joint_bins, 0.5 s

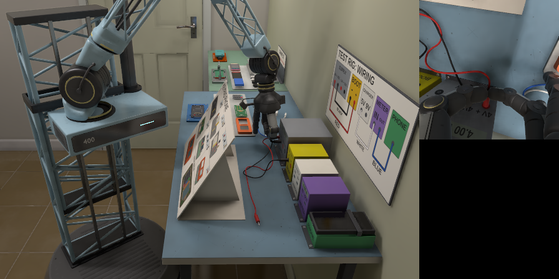R joints -54 34 12 113 -35 33 -57, 387 537 49, 22 -1 -97, -85 49 -20, 0, tips 0 -14 158, 30 104 172, 0 7 160, -30 102 172. Torso joints 492. Base. Camera 1171 -339 683, -70 53 -49, 60 80 1

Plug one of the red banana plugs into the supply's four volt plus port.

127 123 126 138 126 123 132 0 128 126 128 128 130 127 128 132 129 128 131 127 128 128 128 128
